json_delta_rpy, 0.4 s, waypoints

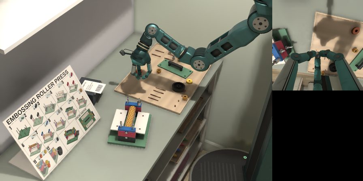R 571 -65 133, -1 -1 -100, -66 -75 1, 12, tips 0 -13 152, 12 7 152, -13 8 152. Base. Camera 451 1415 1303, 7 -76 -65, -99 -10 1

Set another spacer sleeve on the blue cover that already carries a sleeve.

{"arm": {"position": {"x": 35.1, "y": 101.2, "z": 17.3}, "rotation": {"roll": 0.2, "pitch": -0.2, "yaw": 15.2}, "grip": 0.00, "thumb": {"thumb_x": 0.0, "thumb_y": 4.1, "thumb_z": -2.0}, "index": {"index_x": -7.1, "index_y": -3.0, "index_z": -3.0}, "middle": {"middle_x": 8.0, "middle_y": -4.0, "middle_z": -4.0}}}
